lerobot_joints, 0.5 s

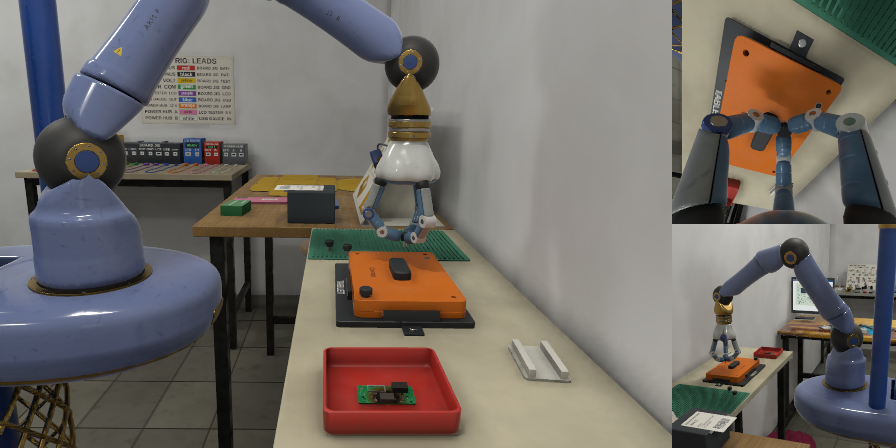R joints -33 28 -37 103 20 56 -7, 510 32 865, 1 0 -100, 100 -10 1, 11, tips 0 -13 132, 12 7 132, -12 6 132. Torso joints 425. Base. Camera 398 -673 1047, 1 98 -22, 100 -1 1
{"j1.pos": -33.0, "j2.pos": 27.9, "j3.pos": -37.4, "j4.pos": 102.9, "j5.pos": 20.4, "j6.pos": 55.7, "j7.pos": -7.2, "grip.pos": 7, "thumb_x.pos": 0.0, "thumb_y.pos": -12.8, "thumb_z.pos": 131.5, "index_x.pos": 12.0, "index_y.pos": 6.6, "index_z.pos": 131.6, "middle_x.pos": -11.7, "middle_y.pos": 6.3, "middle_z.pos": 131.8, "t1.pos": 424.8, "forward.pos": 0.0, "left.pos": 0.0, "turn_left.pos": 0.0}

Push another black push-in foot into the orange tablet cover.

{"j1.pos": -13.7, "j2.pos": 34.2, "j3.pos": -34.0, "j4.pos": 92.7, "j5.pos": 21.3, "j6.pos": 59.5, "j7.pos": -39.0, "grip.pos": 0, "thumb_x.pos": 0.0, "thumb_y.pos": -6.8, "thumb_z.pos": 127.8, "index_x.pos": 3.7, "index_y.pos": 1.9, "index_z.pos": 126.1, "middle_x.pos": -2.5, "middle_y.pos": 1.2, "middle_z.pos": 125.5, "t1.pos": 425.1, "forward.pos": 0.0, "left.pos": 0.0, "turn_left.pos": 0.0}
